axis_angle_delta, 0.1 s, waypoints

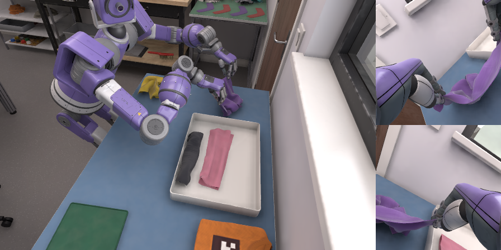R 542 15 128, 34 8 -94, 94 -3 34, 0, tips 13 41 125, 22 49 125, 3 49 126, -13 47 121. L 558 215 123, 24 -9 -97, -90 34 -26, 0, tips 13 -39 125, 21 -48 125, 4 -46 125, -12 -47 122. Base. Camera 579 -829 762, -15 71 -69, 97 23 3

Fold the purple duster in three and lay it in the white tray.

right position: 0.0 0.0 3.0; rotation: 0.92 0.39 0.00 0.8; thumb: 0.8 4.0 -2.3; index: -0.4 -2.3 -1.2; middle: 0.2 -1.4 -0.8; ring: 0.0 0.1 0.0
left position: 0.0 0.0 3.0; rotation: -0.29 0.17 -0.94 0.3; thumb: 0.7 -4.0 -2.2; index: -0.3 2.3 -1.2; middle: 0.1 1.1 -0.6; ring: 0.0 0.0 0.0
base: 0.0 0.0 0.0
